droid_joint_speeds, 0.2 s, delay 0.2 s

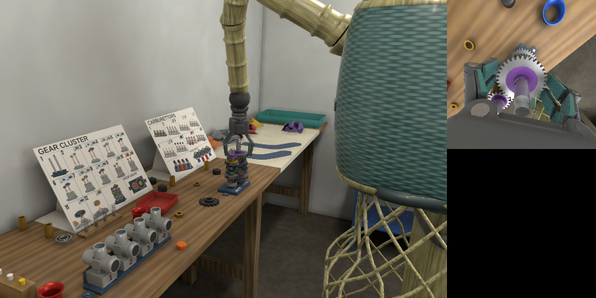R joints 123 -4 -28 122 79 -26 -19, 559 -415 153, 0 0 -100, -95 -32 0, 90. Torso joints 831. Base. Camera 247 1049 601, 24 -93 -28, -97 -25 2

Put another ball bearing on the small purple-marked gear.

[0.12, -0.07, -0.07, 0.06, -0.15, -0.08, 0.13, 0.19, 0.000, 0.000, 0.000, 0.00]
